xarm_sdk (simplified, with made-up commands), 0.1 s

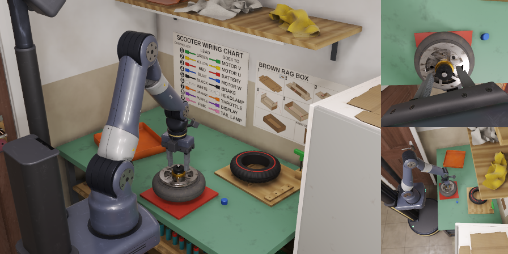R 420 104 137, 1 0 -100, 27 -96 0, 58. Base. Camera -595 -1011 1060, 62 64 -45, 72 -70 -1
arm.set_servo_cartesian([419.7, 103.7, 137.0, 179.8, -0.3, 15.9])
arm.set_gripper_position(446)
base.move(0.0, 0.0, 0.0)

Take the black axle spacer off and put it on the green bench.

arm.set_servo_cartesian([420.2, 104.4, 126.5, 179.8, -0.4, 15.9])
base.move(0.2, 0.0, 0.0)
